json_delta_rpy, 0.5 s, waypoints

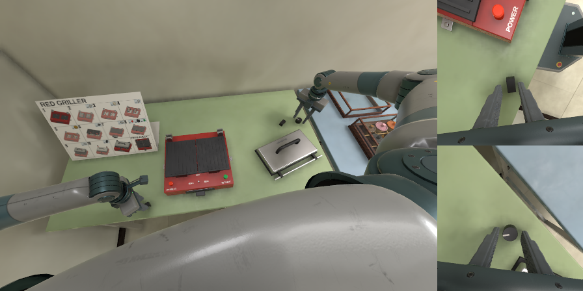R 531 -641 30, -1 0 -100, -89 -46 1, 46. L 339 235 54, 0 0 -100, -95 -31 0, 34. Base. Camera 117 -23 778, 46 -15 -87, -32 -95 0

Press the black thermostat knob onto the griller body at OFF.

{"right": {"position": {"x": -0.1, "y": 0.3, "z": -11.8}, "rotation": {"roll": -0.1, "pitch": -0.9, "yaw": 0.5}, "grip": 0.05}, "left": {"position": {"x": 0.3, "y": 0.2, "z": 0.3}, "rotation": {"roll": -0.1, "pitch": -0.2, "yaw": 0.3}}, "base": {"forward": 0.1, "left": 0.0, "turn_left": 0.0}}
